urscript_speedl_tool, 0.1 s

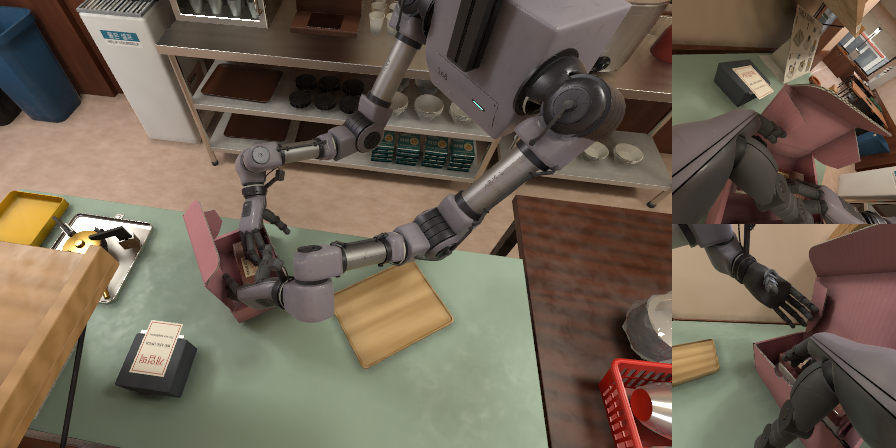R -160 821 481, 47 80 -38, -41 -18 -90, 96, tips 15 -12 123, 26 104 125, 5 106 125, -16 108 121, -40 102 103. L -197 720 373, -34 36 87, 78 -41 47, 96, tips 15 12 123, 26 -103 125, 5 -106 125, -16 -106 122, -40 -102 103. Base. Camera 885, 0 83 56, 100 0 0

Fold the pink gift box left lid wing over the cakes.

speedl(in_tool([0.000, 0.000, 0.000, 0.00, 0.00, 0.00]), a=5) # right
rq_move(0) # right
set_thumb([0.000, 0.000, 0.000]) # right
set_index([0.000, 0.000, 0.000]) # right
set_middle([0.000, 0.000, 0.000]) # right
set_ring([0.000, 0.000, 0.000]) # right
set_little([0.000, 0.000, 0.000]) # right
speedl(in_tool([0.036, -0.057, 0.019, 0.00, 0.05, -0.08]), a=5) # left
rq_move(0) # left
set_thumb([0.000, 0.000, 0.000]) # left
set_index([0.000, 0.000, 0.000]) # left
set_middle([0.000, 0.000, 0.000]) # left
set_ring([0.000, 0.000, 0.000]) # left
set_little([0.000, 0.000, 0.000]) # left
set_base([0.000, 0.000, 0.00])
